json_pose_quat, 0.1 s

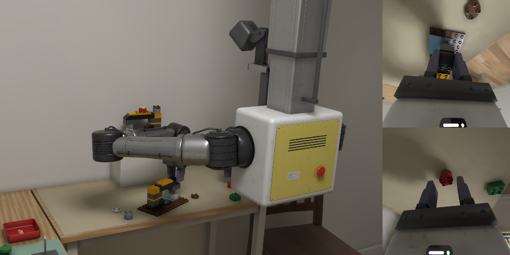R 436 -125 48, 0 0 -100, -100 8 0, 44. L 414 160 93, 0 0 -100, -92 -39 0, 30. Base. Camera -1098 1057 734, 82 -52 -24, -52 -85 5
{"right": {"position": [0.436, -0.125, 0.048], "rotation": [0.001, -0.677, 0.736, 0.000], "gripper": 0.044}, "left": {"position": [0.414, 0.160, 0.093], "rotation": [0.000, -0.834, 0.551, -0.003], "gripper": 0.030}, "base": [0.000, 0.000, 0.000]}

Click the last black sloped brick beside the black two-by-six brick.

{"right": {"position": [0.437, -0.126, 0.048], "rotation": [0.001, -0.685, 0.729, 0.000]}, "left": {"position": [0.414, 0.160, 0.088], "gripper": 0.001}}
